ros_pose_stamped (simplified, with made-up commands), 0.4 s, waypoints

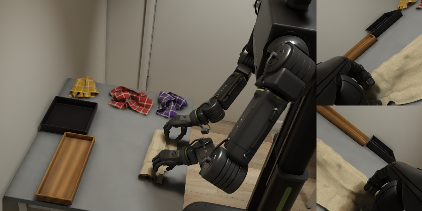R 332 -39 47, 22 7 -97, 98 -6 21, 26, tips 12 20 104, 18 59 105, 3 59 105, -11 59 102, -24 61 92. L 347 122 48, 21 -10 -97, -97 6 -21, 26, tips 12 -20 104, 18 -59 105, 3 -59 105, -11 -59 102, -23 -61 92. Base. Camera 336 1093 1111, 5 -78 -63, -98 -15 11
right_pose: {position: {x: 0.3323, y: -0.0389, z: 0.0474}, orientation: {x: 0.722, y: 0.682, z: 0.104, w: 0.047}}
right_gripper: {position: 0.0262}
right_thumb: {thumb_x: 0.0121, thumb_y: 0.0201, thumb_z: 0.1043}
right_index: {index_x: 0.0177, index_y: 0.0589, index_z: 0.1051}
right_middle: {middle_x: 0.0033, middle_y: 0.0590, middle_z: 0.1049}
right_ring: {ring_x: -0.0109, ring_y: 0.0592, ring_z: 0.1022}
right_little: {little_x: -0.0236, little_y: 0.0607, little_z: 0.0919}
left_pose: {position: {x: 0.3472, y: 0.1223, z: 0.0483}, orientation: {x: -0.677, y: 0.727, z: -0.107, w: 0.044}}
left_gripper: {position: 0.0259}
left_thumb: {thumb_x: 0.0123, thumb_y: -0.0203, thumb_z: 0.1045}
left_index: {index_x: 0.0179, index_y: -0.0588, index_z: 0.1051}
left_middle: {middle_x: 0.0034, middle_y: -0.0589, middle_z: 0.1052}
left_ring: {ring_x: -0.0108, ring_y: -0.0592, ring_z: 0.1022}
left_little: {little_x: -0.0229, little_y: -0.0609, little_z: 0.0917}
base: {forward: 0.0000, left: 0.0000, turn_left: 0.000}

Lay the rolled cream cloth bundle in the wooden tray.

right_pose: {position: {x: 0.3376, y: -0.0352, z: 0.0609}, orientation: {x: 0.731, y: 0.679, z: 0.021, w: -0.054}}
right_gripper: {position: 0.0280}
right_thumb: {thumb_x: 0.0122, thumb_y: 0.0198, thumb_z: 0.1043}
right_index: {index_x: 0.0177, index_y: 0.0590, index_z: 0.1050}
right_middle: {middle_x: 0.0033, middle_y: 0.0591, middle_z: 0.1049}
right_ring: {ring_x: -0.0109, ring_y: 0.0593, ring_z: 0.1022}
right_little: {little_x: -0.0236, little_y: 0.0610, little_z: 0.0919}
left_pose: {position: {x: 0.3515, y: 0.1161, z: 0.0612}, orientation: {x: -0.686, y: 0.725, z: -0.018, w: -0.055}}
left_gripper: {position: 0.0283}
left_thumb: {thumb_x: 0.0123, thumb_y: -0.0187, thumb_z: 0.1045}
left_index: {index_x: 0.0179, index_y: -0.0590, index_z: 0.1051}
left_middle: {middle_x: 0.0035, middle_y: -0.0591, middle_z: 0.1051}
left_ring: {ring_x: -0.0108, ring_y: -0.0594, ring_z: 0.1022}
left_little: {little_x: -0.0230, little_y: -0.0611, little_z: 0.0917}
base: {forward: 0.0000, left: 0.0001, turn_left: 0.000}
